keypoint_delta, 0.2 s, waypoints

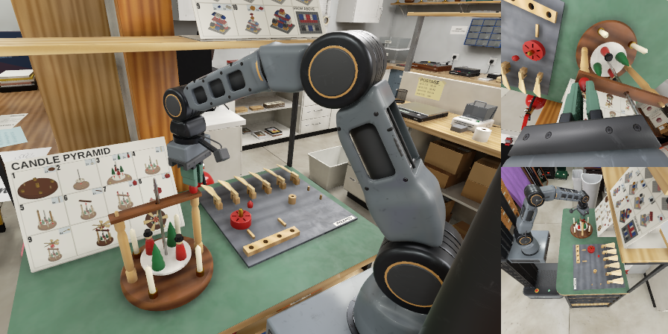R -134 354 604, 0 100 0, -45 0 -89, 9. Base. Camera 622, 1 47 88, 100 -2 0

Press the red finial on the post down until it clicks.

R500507500502500505498500497 B500500500
